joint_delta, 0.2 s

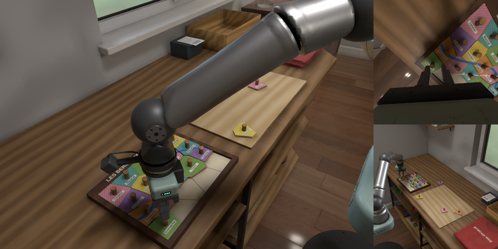R joints -49 45 -1 76 1 57 -7, 458 474 65, 2 3 -100, 81 -58 0, 28. Torso joints 406. Camera 175 723 555, 51 -62 -60, -79 -61 -4

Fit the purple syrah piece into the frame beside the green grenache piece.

R530490488513510479511500
